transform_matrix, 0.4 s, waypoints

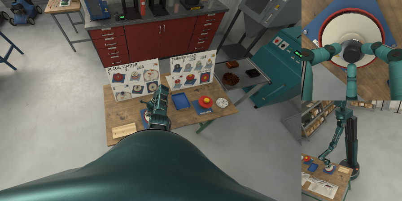R 489 23 86, 0 0 -100, 69 -72 0, 40, tips 0 -29 153, 24 14 152, -24 14 152. Base. Camera 98 6 918, 51 4 -86, 9 -100 0
matrix: 0.721 0.693 0.003 0.489 0.693 -0.721 0.002 0.023 0.003 0.000 -1.000 0.086; gripper: 0.040; thumb: 0.000 -0.029 0.153; index: 0.024 0.014 0.152; middle: -0.024 0.014 0.152
base: 0.000 0.000 0.000

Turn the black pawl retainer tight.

matrix: -0.085 0.996 0.005 0.489 0.996 0.085 -0.001 0.024 -0.002 0.005 -1.000 0.087; thumb: 0.000 -0.029 0.152; index: 0.024 0.013 0.152; middle: -0.025 0.014 0.152
